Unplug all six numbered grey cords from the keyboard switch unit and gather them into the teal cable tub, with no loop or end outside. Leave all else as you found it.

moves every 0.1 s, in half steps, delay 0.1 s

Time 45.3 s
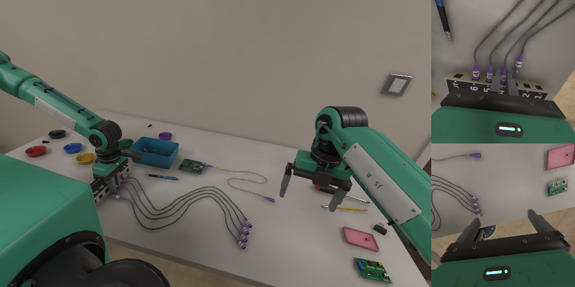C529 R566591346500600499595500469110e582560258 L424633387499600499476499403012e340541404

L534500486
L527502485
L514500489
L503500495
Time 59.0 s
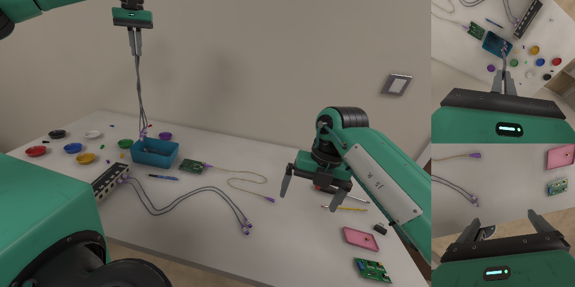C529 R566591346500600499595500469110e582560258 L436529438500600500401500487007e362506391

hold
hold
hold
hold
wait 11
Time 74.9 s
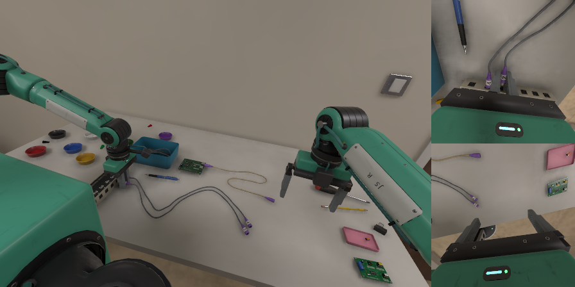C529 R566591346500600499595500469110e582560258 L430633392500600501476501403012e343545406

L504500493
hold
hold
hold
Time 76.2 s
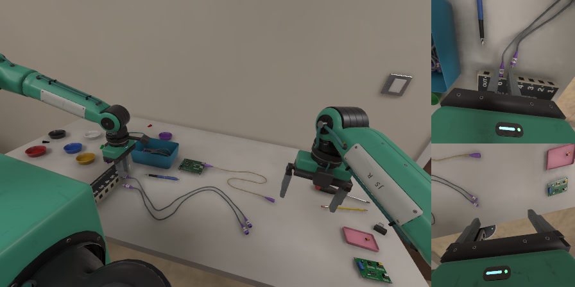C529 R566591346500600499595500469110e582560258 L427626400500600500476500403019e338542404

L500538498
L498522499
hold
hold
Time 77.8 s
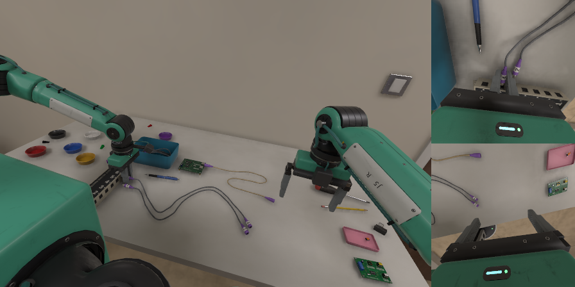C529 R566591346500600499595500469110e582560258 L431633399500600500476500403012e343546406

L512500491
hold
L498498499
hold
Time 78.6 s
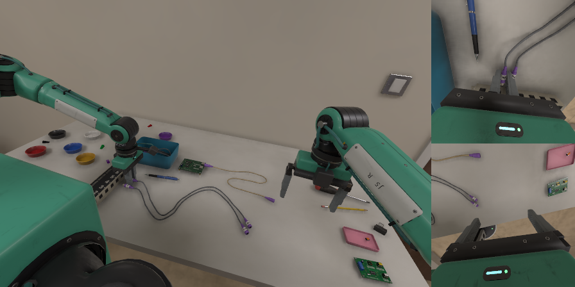C529 R566591346500600499595500469110e582560258 L434634398500600500476500403012e347546406

hold
hold
hold
hold
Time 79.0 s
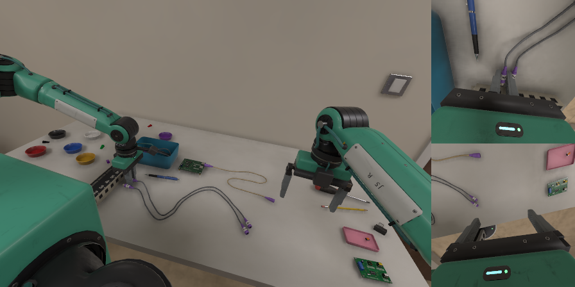C529 R566591346500600499595500469110e582560258 L434634398500600500476500403012e347546406

L498488500500500500510
L498470499500498498507
L500436498500486498500e494468491
L507410494500470500500e499448488
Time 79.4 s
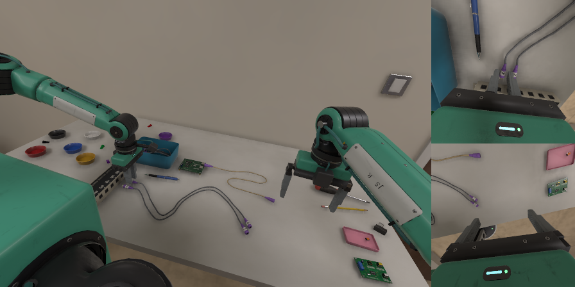C529 R566591346500600499595500469110e582560258 L434629398500600500478500402019e346545406

L540416487500456500500e533450492
L575446478500446500500e574464499
L599478475500440500500e603480503
L605498473500438498500e611490501
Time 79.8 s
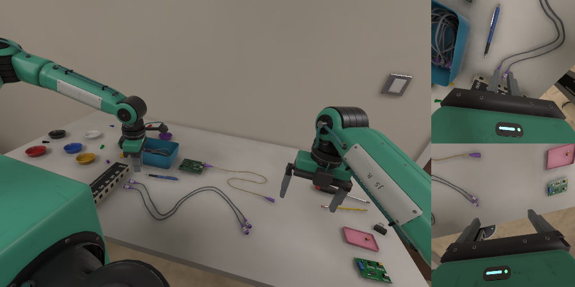C529 R566591346500600499595500469110e582560258 L445615395500600501513501401019e353535404

L604504472500440498500e612498496
L602504472500440498500e612498488
L604506472500438498500e611502482
L600506473500442498500e604504478
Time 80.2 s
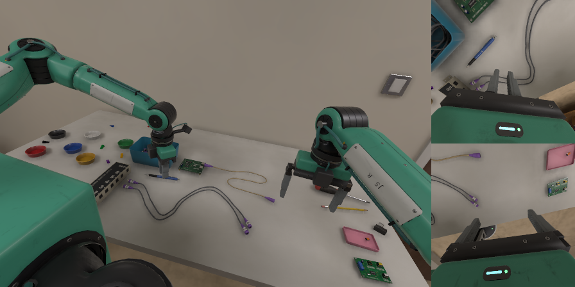C529 R566591346500600499595500469110e582560258 L468616390499600501555501417019e377533404

L583506477499452496500e585506478
L558502484500466498500
L529500491500482498500
L507498496501494498500
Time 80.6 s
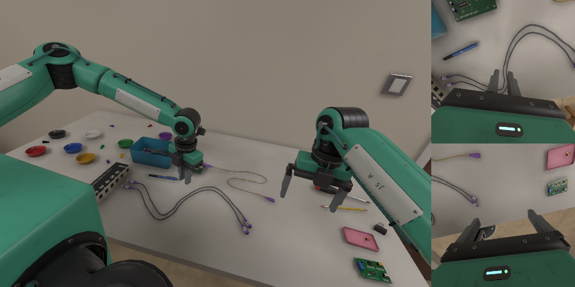C529 R566591346500600499595500469110e582560258 L484617386499600500579501439019e396533399

hold
hold
L498518500500500500509
L500538498
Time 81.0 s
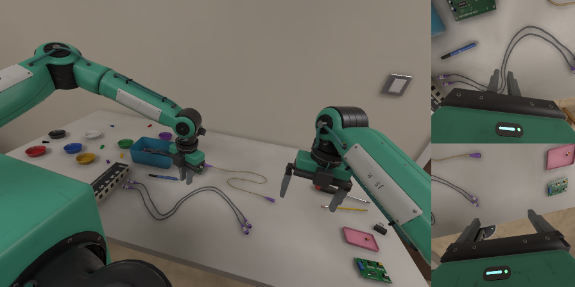C529 R566591346500600499595500469110e582560258 L485617386500600501580500439021e397533399

L500552498
L500554498
L498548499e515522501
L498540499e513522501
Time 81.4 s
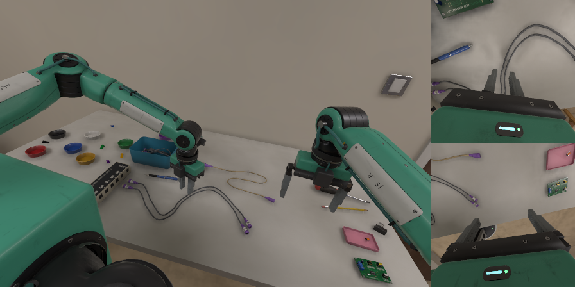C529 R566591346500600499595500469110e582560258 L485628386500600500580500440028e399539400

L498528499e507520503
L498520499e508514500
L498512499
L498506499
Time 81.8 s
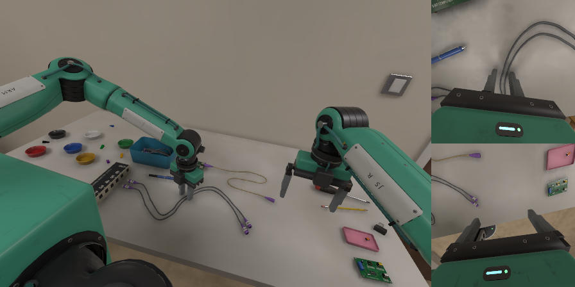C529 R566591346500600499595500469110e582560258 L485635386500600500580500440028e400542400

hold
hold
hold
L498500499500500500479
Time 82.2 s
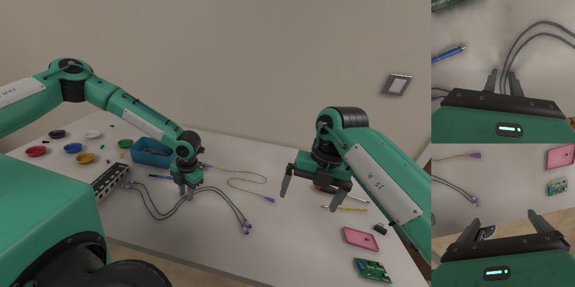C529 R566591346500600499595500469110e582560258 L485635386500600500580500440028e401543400

hold
hold
hold
hold
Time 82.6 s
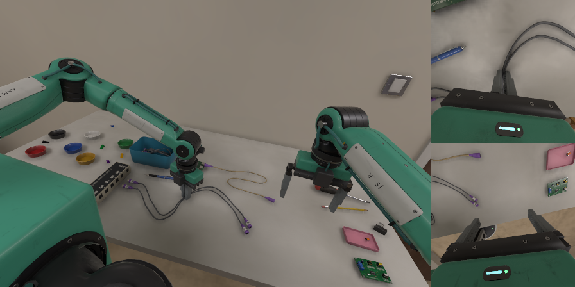C529 R566591346500600499595500469110e582560258 L485635386500600500580500440007e401543400

hold
hold
hold
hold
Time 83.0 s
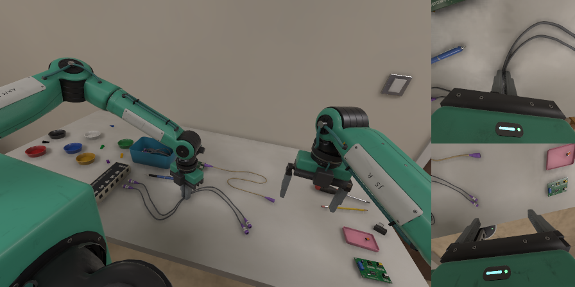C529 R566591346500600499595500469110e582560258 L485635386500600500580500440007e401543400

L498472500
L498442499
L498410499500502498500
L497394497500508500500e483446490
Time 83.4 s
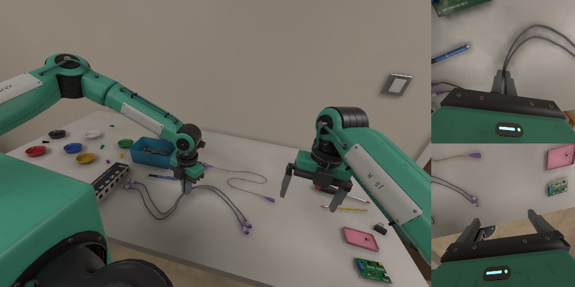C529 R566591346500600499595500469110e582560258 L485627386500600500580500439007e399540400

L498384499500520500500
L498384499500532500500
L498384499500538500500
L495384497500538502500e491460486
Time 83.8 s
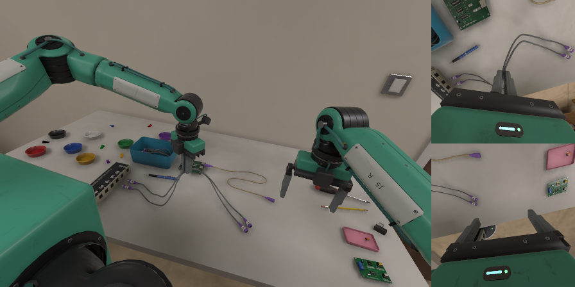C529 R566591346500600499595500469110e582560258 L485603386501600500568500426007e395529398

L495384497500538502500e494458483
L497384497500538500500e496462482
L498388499500540500500e498468484
L498394499500540500500e502472483
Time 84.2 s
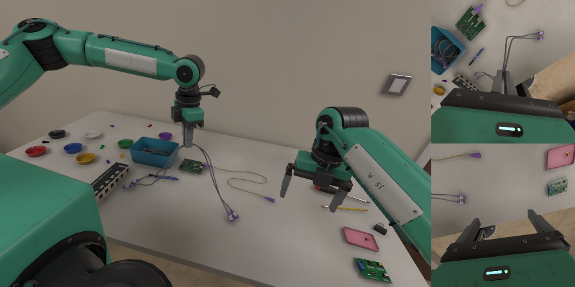C529 R566591346500600499595500469110e582560258 L485578385501600500544500410007e392520395

L496410499500538500500
L496426499502538500500
L493438504500538502500
L488444509500538502500
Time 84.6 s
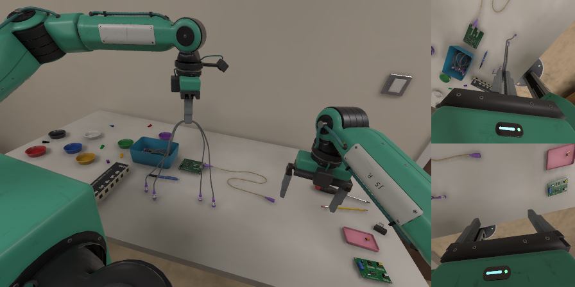C529 R566591346500600499595500469110e582560258 L485560386501600501516500401007e392515392

L479438517500538500500e493488496
L471428525502538500500e486484495
L462418531502538500500e486482493
L458410539500540500500e482470484
